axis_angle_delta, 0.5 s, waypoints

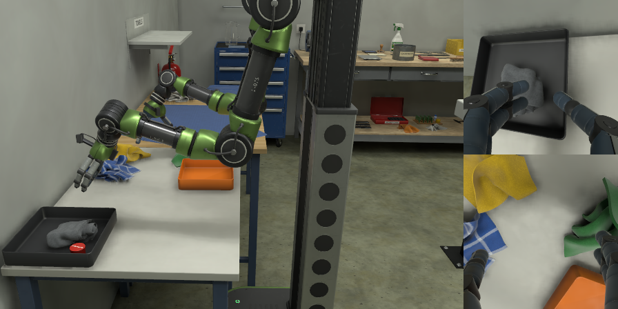R 489 -327 113, 0 1 -100, -86 -50 0, 126, tips 0 -75 145, 12 74 147, -12 74 146. L 614 166 140, 48 24 -84, -3 -96 -29, 30, tips 0 24 145, 12 -22 146, -12 -22 146. Base. Camera 179 1299 686, 0 -93 -37, -100 -1 1

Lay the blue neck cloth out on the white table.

right position: 0.0 0.0 0.0; thumb: 0.0 0.0 0.0; index: 0.0 0.0 0.0; middle: 0.0 0.0 0.0
left position: -6.7 -5.0 -1.1; rotation: -0.49 0.55 0.68 35.5; gripper: 3.0; thumb: 0.0 0.0 0.0; index: 0.0 0.0 0.0; middle: 0.0 0.0 0.0
base: 0.0 0.0 0.0
